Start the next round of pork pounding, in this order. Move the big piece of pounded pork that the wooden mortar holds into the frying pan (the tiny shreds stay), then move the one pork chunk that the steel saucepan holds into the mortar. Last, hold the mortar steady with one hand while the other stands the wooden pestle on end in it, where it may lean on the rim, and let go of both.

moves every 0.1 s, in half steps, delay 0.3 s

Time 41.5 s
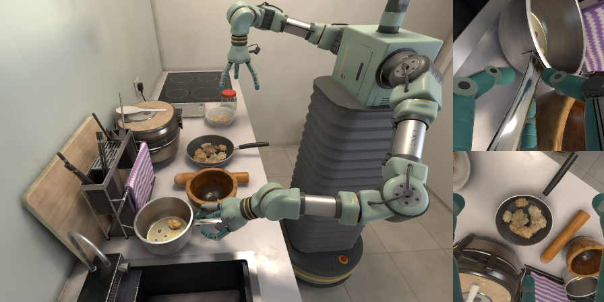C537 R512589482500600500507500400142t500418647i571541647m429541647e542537546 L484648358421559517442419512033t500524647i521488647m478488646e600602341

Lt500495500i495503500m504502500
Lt500495500i495503500m504502500
Lt500495500i495503500m504503500
Lt500495500i495503500m504503500
Lt500500499i499500499m504503500
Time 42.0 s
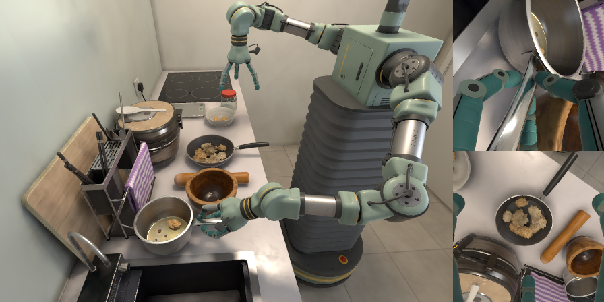C537 R512588482500600500507500400142t500418647i571541647m429541647e542537546 L484648358421559517442419512019t500517647i515492647m484490647e600602341

Lm504502500
Lt500493497i491506495m506503497
Lt500483492i480513488m516509489
Lt500480491i477515485m520512486
Li481515487m518512487
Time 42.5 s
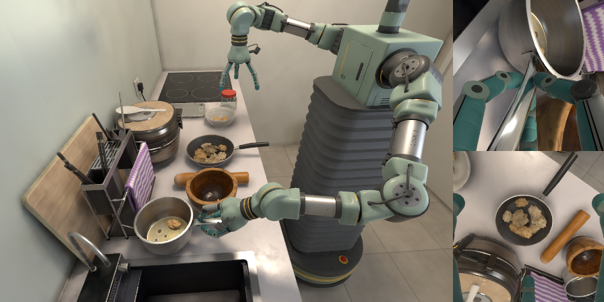C537 R512589482500600500507500400142t500418647i571541647m429541647e542537546 L484648358421559517442419512012t500514646i512492647m489493647e600602341

Lt500482491i485516488m515514488
L503496503500494500500i487517488
L505498504498490499500m515515488
L503498505498488499500
L503498505500486500500i487518488
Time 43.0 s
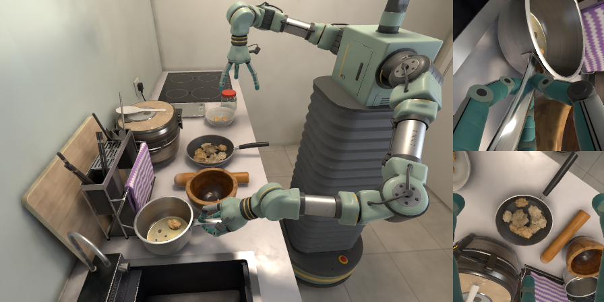C537 R512589482500600500507500400142t500418647i571541647m429541647e542537546 L484648359421559517442419512006t500512646i505492645m492492645e600602342

L502498504500486500500
L503498503500488500500t500482490i488518488m513516488
hold
Lt500480488i485520485m515517486
Lt500478487i482521483m518519484
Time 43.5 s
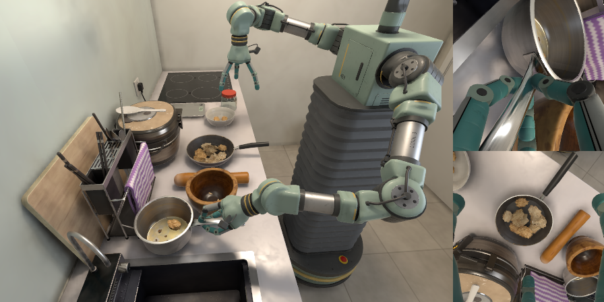C537 R512588482500600500507500400142t500418647i571541647m429541647e542537546 L484648359419559509442419506005t500512646i506492646m493493645e601605343

Lt500476485i480522480m520520481
hold
Li481522481
Lm519520482
hold
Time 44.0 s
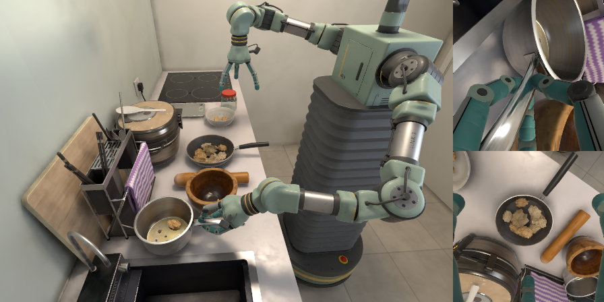C537 R512589482500600500507500400142t500418647i571541647m429541647e542537546 L484648359419559508442419505005t500512646i506493646m493493645e601606343

hold
L503484500i482523482m518520482
L505464494
L511446481500504500500
L519436464499508502500
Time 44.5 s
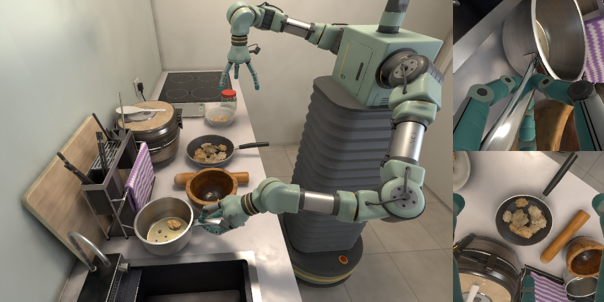C537 R512588482500600500507500400142t500418647i571541647m429541647e542537546 L484648359419559508442419505005t500512646i506493646m493493645e601606343

L533446444499514502500i483524481m517521482
L550458424500518503500
L564474410500520503500
L575482406500522503500
L583486413500522503500t500476484i484524482
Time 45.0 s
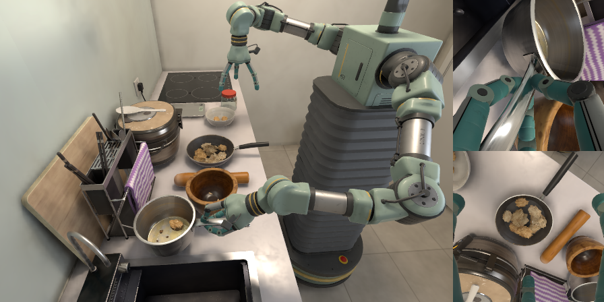C537 R512589482500600500507500400142t500418647i571541647m429541647e542537546 L488639351421560512441420509005t500511646i506493646m493493645e604598338

L591486425502524504500m516522483
L601488438502524504500
L608490452502526504500
L613492467500528503500
L617494480500528503500t500476485i485524483m515522483
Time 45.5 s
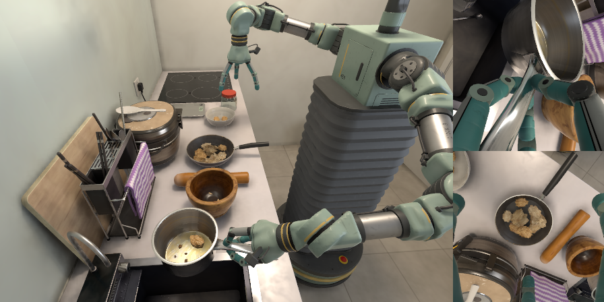C537 R512589482500600500507500400142t500418647i571541647m429541647e542537546 L505637331424560525443420519005t500511646i506493646m493493645e617587329

L618494499500530503500
L617496519502532504500e547436484
L608498542503534503500e531422487
L596504566503534503500i486525483m514523483
L577514574502530501500
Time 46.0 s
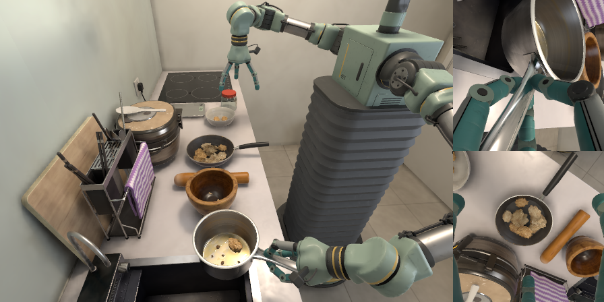C537 R512588482500600500507500400142t500418647i571541647m429541647e542538546 L530637325431560540448420531005t500511646i506493646m493493645e633578324

L558526571502524501500
L538534552503516503500
L523536532503510503500
L513532516
L508526506
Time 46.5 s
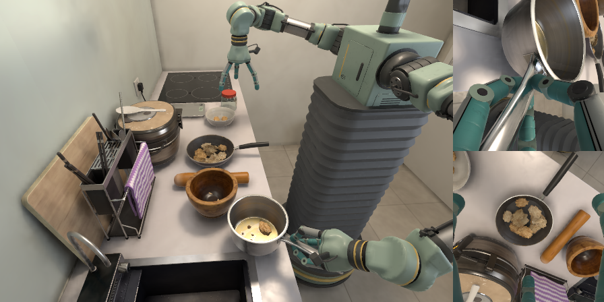C537 R512589482500600500507500400142t500418647i571541647m429541647e542538546 L547641338442560555456420542005t500511646i506493646m493493645e635561322

L506516505503500503500
L503506505
Lt500475484i487524484m513523484
hold
hold
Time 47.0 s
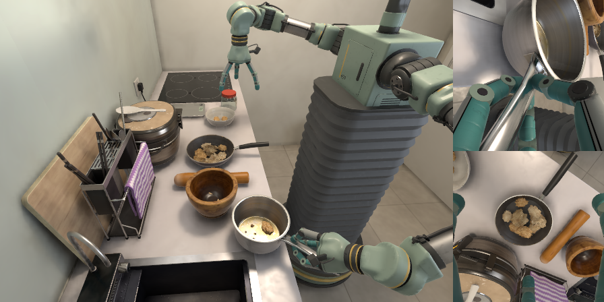C537 R512588482500600500507500400142t500418647i571541647m429541647e542538546 L549648341443559557458419542005t500512646i506493646m493493645e638572323

hold
hold
hold
hold
Lt500494495i502503497m498503497
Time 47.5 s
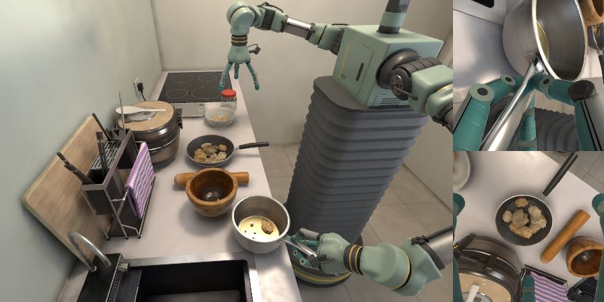C537 R512589482500600500507500400142t500418647i571541647m429541647e542538546 L549648341443558558459419541005t500512646i506493646m493494645e639573323

Lt500508498i506496500m494496500
Lt500508498i507497500m493497500
Lt500508497i507497499m493497499
L505498504t500512501i507497499m493497499
Lt500509503i509496500m491495501
